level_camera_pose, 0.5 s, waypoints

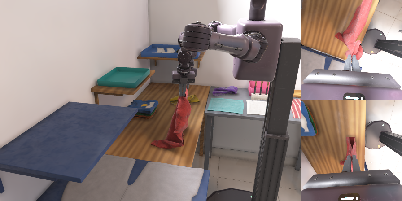R 209 555 1528, -9 99 -12, 95 5 -30, 5. L 148 490 1243, -3 99 12, 100 3 -2, 3. Base. Camera 1624, -1 39 92, 100 3 0
R552639632491599488595505470005 L537622561497599512600503498003 B500500500

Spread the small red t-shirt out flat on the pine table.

R553632631490599488595506470007 L536614559497599513600504493005
